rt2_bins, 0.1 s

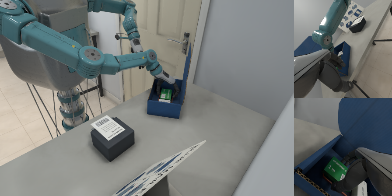R 580 51 31, 0 0 -100, 100 8 0, 66, tips 15 6 125, 21 87 126, 4 87 126. L 393 148 126, 14 -3 -99, -63 77 -11, 52, tips 15 -14 124, 21 -80 126, 4 -81 125. Base. Camera 678 -734 555, -20 79 -58, 96 27 3

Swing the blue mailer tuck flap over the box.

0 128 128 132 128 128 128 80 128 128 128 128 128 128 128 128 128 128 128 128 128 128 128 118 128 128 128 128 128 128 128 128 128 128 128 128
